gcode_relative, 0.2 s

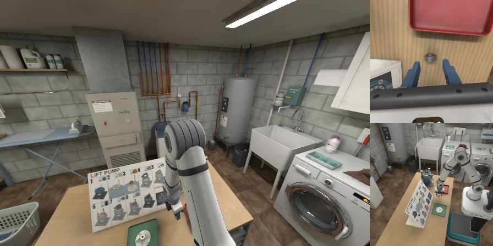R 445 28 44, 1 -8 -100, -98 -18 0, 44. Base. Camera 12 120 780, 87 -29 -39, -32 -95 0

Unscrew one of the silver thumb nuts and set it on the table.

G91 G1 X-0.3 Y2.7 Z0.3 A-7.8 B-1.1 C0.2 S44.0
